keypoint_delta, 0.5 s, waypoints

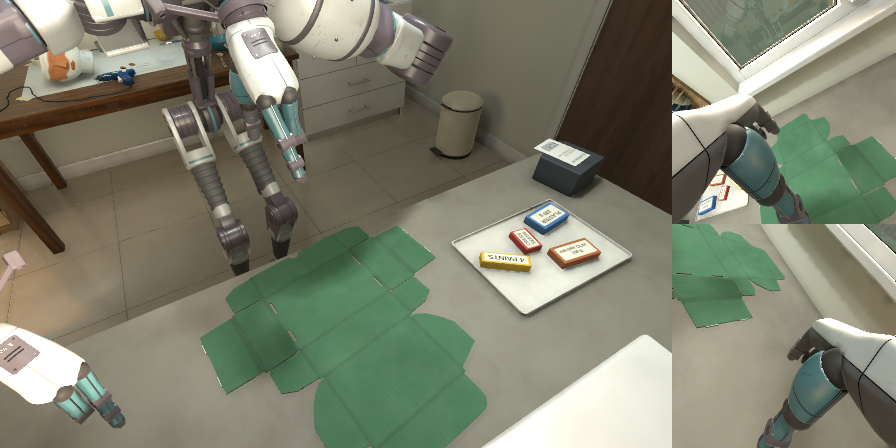R -412 559 218, -6 100 -4, 91 4 -40, 83, tips 21 -14 152, 22 125 154, 8 55 93. L -106 294 474, 0 100 0, -58 0 82, 85, tips 22 14 152, 22 -129 153, 8 -54 93. Base. Camera 1420, -3 69 72, 100 5 0

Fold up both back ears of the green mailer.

R690502518515511458540491566t500500500i500504498m500500500 L500500500500501500500501500t500500500i501500500m500500500 B500500500
